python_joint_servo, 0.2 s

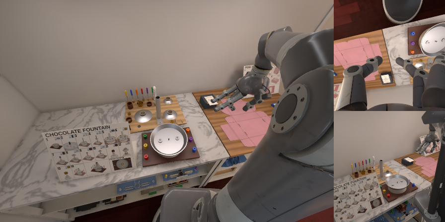R joints 17 2 -6 99 -28 94 -141, 471 -172 368, 0 0 -100, 0 100 0, 35, tips 0 -31 176, 30 122 159, 0 28 178, -30 122 159. Torso joints 770. Base. Camera 21 160 782, 70 3 -71, 4 -100 0
arm.servo_j([0.291, 0.034, -0.107, 1.731, -0.493, 1.648, -2.465])
arm.gripper.move(0.035)
arm.move_thumb(0.000, -0.031, 0.176)
arm.move_index(0.030, 0.122, 0.159)
arm.move_middle(0.000, 0.028, 0.178)
arm.move_ring(-0.030, 0.122, 0.159)
torso.move(0.770)
base.move(0.000, 0.000, 0.000)

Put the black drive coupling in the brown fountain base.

arm.servo_j([0.293, 0.034, -0.109, 1.732, -0.491, 1.647, -2.468])
arm.gripper.move(0.036)
arm.move_thumb(0.000, -0.031, 0.175)
arm.move_index(0.030, 0.126, 0.156)
arm.move_ring(-0.030, 0.126, 0.156)
base.move(0.007, 0.000, 0.059)
